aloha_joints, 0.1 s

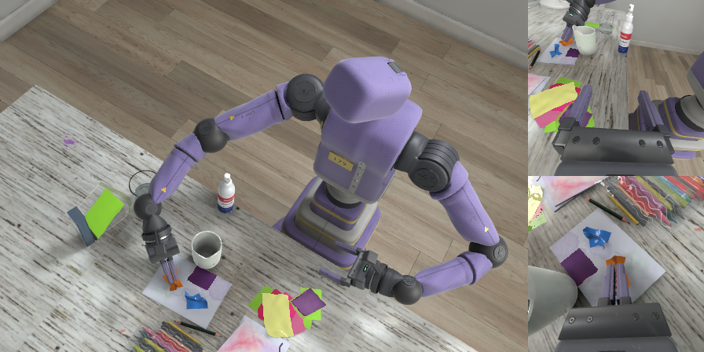R joints 72 45 -79 44 -43 55 -86, 512 -227 29, 41 65 -64, 85 -53 0, 2. L joints 16 60 -26 119 127 -52 103, 295 74 113, 3 -97 -26, -100 -3 0, 68. Torso joints 256. Camera 830 105 1214, -49 -22 -85, -53 84 9
[0.288, 1.056, -0.459, 2.083, 2.209, -0.905, 1.799, 1.00, 1.265, 0.781, -1.383, 0.768, -0.748, 0.954, -1.495, 0.03, 0.256]

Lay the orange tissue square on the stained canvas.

[0.287, 1.056, -0.458, 2.083, 2.209, -0.905, 1.798, 1.00, 1.249, 0.747, -1.373, 0.709, -0.739, 0.966, -1.529, 0.48, 0.256]
